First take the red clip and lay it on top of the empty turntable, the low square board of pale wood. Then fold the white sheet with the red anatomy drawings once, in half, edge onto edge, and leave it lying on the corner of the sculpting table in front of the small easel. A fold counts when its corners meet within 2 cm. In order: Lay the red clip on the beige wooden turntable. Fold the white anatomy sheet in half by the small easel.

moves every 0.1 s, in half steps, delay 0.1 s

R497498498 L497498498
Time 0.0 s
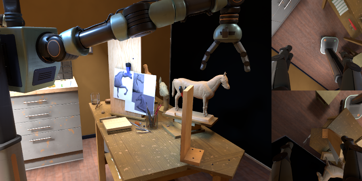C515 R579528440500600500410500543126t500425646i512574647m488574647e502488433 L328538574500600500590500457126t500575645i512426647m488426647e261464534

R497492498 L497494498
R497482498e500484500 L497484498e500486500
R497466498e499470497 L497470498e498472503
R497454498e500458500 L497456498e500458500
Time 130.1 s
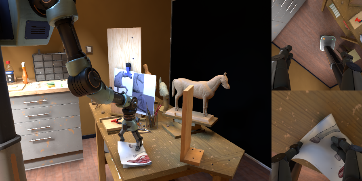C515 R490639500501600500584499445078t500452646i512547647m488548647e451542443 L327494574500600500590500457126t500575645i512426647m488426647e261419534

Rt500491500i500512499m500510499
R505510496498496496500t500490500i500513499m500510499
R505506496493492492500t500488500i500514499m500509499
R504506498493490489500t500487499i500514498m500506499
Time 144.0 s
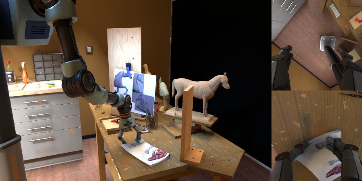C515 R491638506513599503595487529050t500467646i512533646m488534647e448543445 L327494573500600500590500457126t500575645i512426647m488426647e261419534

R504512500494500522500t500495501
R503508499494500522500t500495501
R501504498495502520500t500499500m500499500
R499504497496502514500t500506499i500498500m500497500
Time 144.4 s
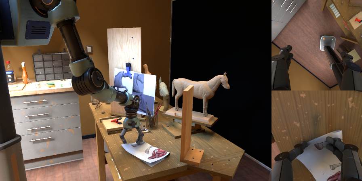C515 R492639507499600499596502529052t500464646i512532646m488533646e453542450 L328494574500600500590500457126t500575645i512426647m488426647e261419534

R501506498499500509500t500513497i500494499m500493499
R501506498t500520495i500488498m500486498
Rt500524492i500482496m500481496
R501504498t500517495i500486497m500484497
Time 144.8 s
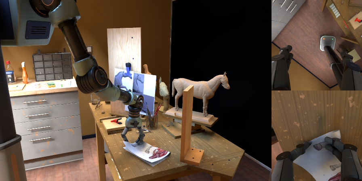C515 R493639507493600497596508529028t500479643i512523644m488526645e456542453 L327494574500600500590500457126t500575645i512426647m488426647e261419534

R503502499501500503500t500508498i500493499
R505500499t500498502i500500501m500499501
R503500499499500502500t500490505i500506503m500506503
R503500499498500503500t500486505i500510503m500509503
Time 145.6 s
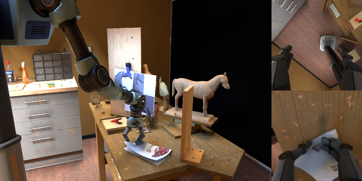C515 R494639507490599496595510528030t500473646i512520645m488521645e458541455 L327494574500600500590500457126t500575645i512426647m488426647e261419534

Rt500501500m500509503
Rt500503499i500509502m500509502
Rt500502499i500509502
R503508495498504503500m500508502
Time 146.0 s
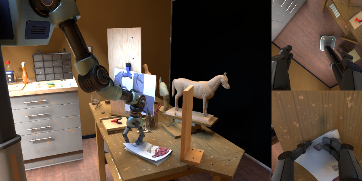C515 R494638507490599497595510528033t500474646i512524646m488524646e458541455 L327494574500600500590500457126t500575645i512426647m488426647e261419534

R504508493499508506500
R503508488500514504500m500507502
R501508482499518502500
R500508477499524502500
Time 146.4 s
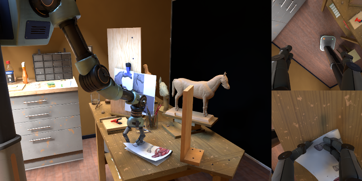C515 R494638507488599498597512522034t500474645i512525647m488526646e458541454 L327494574500600500590500457126t500575645i512426647m488426647e261419534

R500508472499528502500
R498510471499530502500t500502499i500499500m500499500
R496510470498530503500t500506499i500495499m500495499
R496510470498530503500t500501500i500498500m500499500
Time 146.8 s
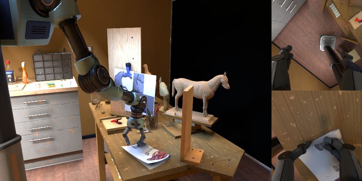C515 R494638504489599500599511502034t500475645i512526646m488526646e458540449 L327494574500600500590500457126t500575645i512426647m488426647e261419534

R499508474501530503500t500503500i500498500m500497500
R499506478501526503500t500497501i500503501m500502501
R497506477499524502500m500503502
R498506483499518502500i500505502m500504502
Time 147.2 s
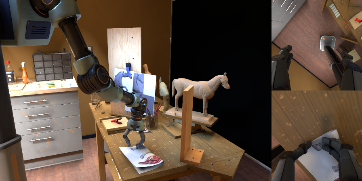C515 R494638500488599502598512483028t500477645i512521645m488521645e459539445 L327494574500600500590500457126t500575645i512426647m488426647e261419534

R499504486500512500500i500506502m500505502
R496498491497506489500m500506502
R494492494494502478500i500506502m500506502
R493488500494500471500
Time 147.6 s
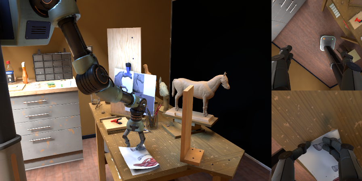C515 R494638498494600501597506476033t500475646i512525647m488525647e456540441 L328494574500600500590500457126t500575645i512426647m488426647e261419534

R493488505493500468500t500497500i500503500m500502500
R489490503492496470500i500500499m500500499
R484492500494492474500t500496500i500501499m500501499
R485496498497488482500t500497500i500502499m500502499
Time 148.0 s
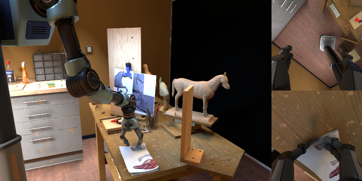C515 R493636498515599496596484478038t500472646i512528647m488527647e446542440 L328494574500600500590500457126t500575645i512426647m488426647e261419534

R488498497499484490500t500496500i500503500m500503500
R491500499503480495500t500496500i500504500m500504500
R492500498505480499500t500496500i500504500m500504500
R493500496506482501500t500497500m500504500
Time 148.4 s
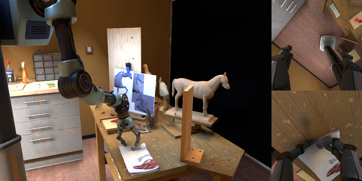C515 R490636499523597499597477490046t500468646i512531647m488531647e442542437 L328494574500600500590500457126t500575645i512426647m488426647e261419534

R497498501508484502500i500502500
R498500499
hold
hold
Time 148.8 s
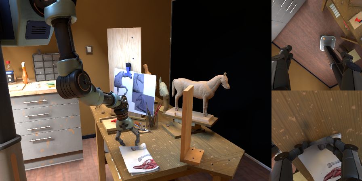C515 R489636499522598504598479498050t500466646i512533646m488533647e443542435 L328494574500600500590500457126t500575645i512426647m488426647e261419534

hold
hold
R498498499494500499500
R497496501487500495500t500497500i500502500m500502500
R498496503480502491500
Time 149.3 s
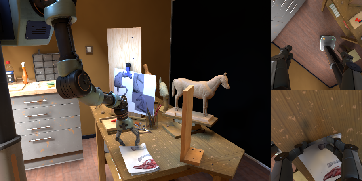C515 R489636499523597500597477499051t500465646i512533646m488534647e442542437 L328494574500600500590500457126t500575645i512426647m488426647e261419534

R501496503475504488500t500497500i500503500m500503500
R501494505471504486500i500503500
R500494504469504486500
R497496505467504485500
